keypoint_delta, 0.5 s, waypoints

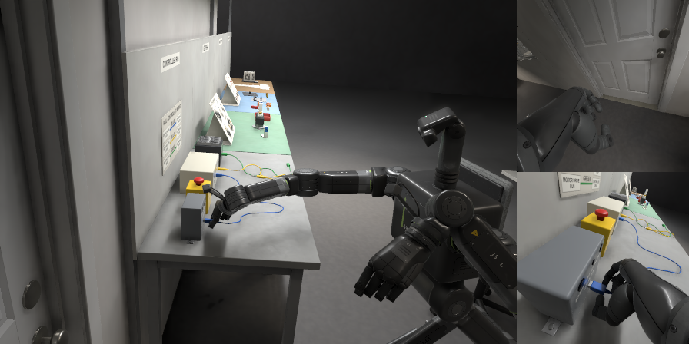R -125 691 1230, -41 91 5, 1 -5 100, 10, tips 19 28 107, 18 63 109, 7 44 64, -10 42 57, -22 41 52. L 247 469 607, -24 95 18, 72 5 69, 14, tips 17 -26 106, 17 -68 108, 6 -43 74, -10 -40 66, -22 -39 59. Base. Camera 1590, 3 36 93, 100 -7 0

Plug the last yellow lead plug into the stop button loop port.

R524508503473486491472485500t499498500i499503499m500499510r500499507l501498507 L500500501500499499500499499 B500500500
